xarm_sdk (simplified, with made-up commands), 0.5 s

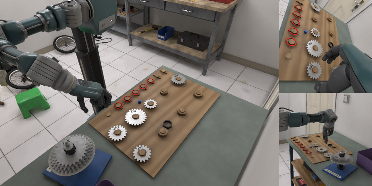R 414 -430 175, 5 -2 -100, 55 84 1, 57, tips 15 10 125, 24 82 126, 7 83 125, -10 40 66, -21 39 59. Base. Camera 815 -719 653, -42 61 -67, 84 55 -4
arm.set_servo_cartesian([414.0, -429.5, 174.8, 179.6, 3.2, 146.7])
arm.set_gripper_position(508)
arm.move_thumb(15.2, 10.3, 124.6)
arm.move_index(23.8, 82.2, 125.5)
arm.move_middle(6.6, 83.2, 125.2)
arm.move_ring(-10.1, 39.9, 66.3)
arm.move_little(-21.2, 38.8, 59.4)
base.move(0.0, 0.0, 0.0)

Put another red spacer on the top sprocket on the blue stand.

arm.set_servo_cartesian([412.4, -306.4, 138.8, 179.4, 2.1, 145.7])
arm.set_gripper_position(505)
arm.move_thumb(15.3, 11.1, 124.6)
arm.move_index(23.8, 83.1, 125.6)
arm.move_middle(6.3, 83.4, 125.3)
arm.move_ring(-10.2, 40.0, 66.2)
arm.move_little(-20.9, 38.7, 59.4)
base.move(-0.1, 0.0, 0.0)
